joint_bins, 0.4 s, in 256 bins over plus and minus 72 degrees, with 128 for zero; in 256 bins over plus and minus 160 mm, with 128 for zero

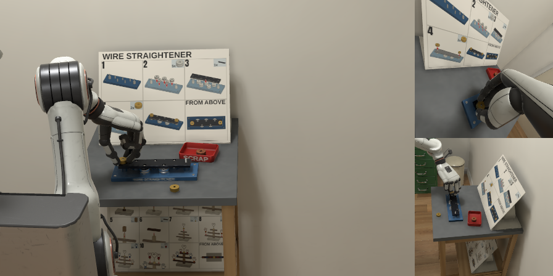R joints -17 18 100 -60 63 73, 670 68 60, 1 0 -100, 65 -76 0, 15, tips 21 46 176, 33 84 178, 8 81 177, -14 57 88, -30 57 79. Torso joints 362. Camera -1057 -428 994, 89 13 -45, 12 -99 -4

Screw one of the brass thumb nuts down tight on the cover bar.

125 138 114 122 156 141 0 128 129 128 128 128 127 128 130 128 127 129 124 127 129 126 128
